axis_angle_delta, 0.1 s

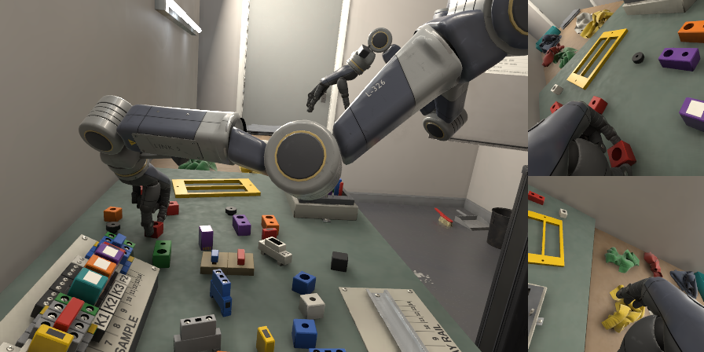R 382 -370 1074, 0 0 -100, 100 0 0, 96, tips 15 -12 123, 21 106 124, 4 106 125, -13 107 122, -28 104 102. L 590 201 873, 0 0 -100, -16 99 0, 14, tips 15 -26 125, 15 -67 126, 6 -44 74, -10 -40 66, -22 -39 59. Base. Camera 183 762 1179, 31 -91 -28, -94 -34 8

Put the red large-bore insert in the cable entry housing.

right rotation: -0.42 -0.91 0.03 0.1
left position: -0.1 0.1 0.9; gripper: 0.0; thumb: 0.0 -0.5 -0.1; index: 0.0 0.6 0.0; middle: 0.0 0.0 0.0; little: 0.1 0.0 0.0
base: 0.0 0.0 0.0
